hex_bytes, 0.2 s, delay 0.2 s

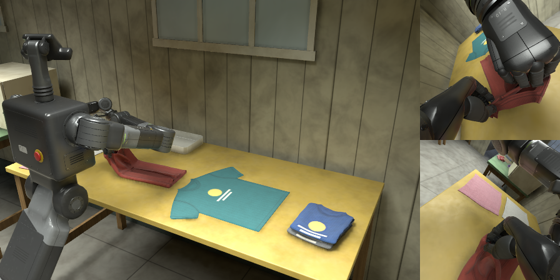R -500 803 1723, 1 100 -1, -80 2 60, 0, tips 15 41 125, 21 54 126, 3 48 126, -12 47 121, -28 49 110. L -448 806 1839, 0 100 0, -91 0 42, 0, tips 15 -38 124, 21 -53 126, 3 -48 125, -13 -47 121, -28 -49 109. Base. Camera 905, -1 39 92, 100 2 0

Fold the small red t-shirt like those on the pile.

7D67387797E27F27FCFE880080080080080080080080080080080080080080080080B72D7767E47F87EDFFF800800800800800800800800800800800800800800800800800800
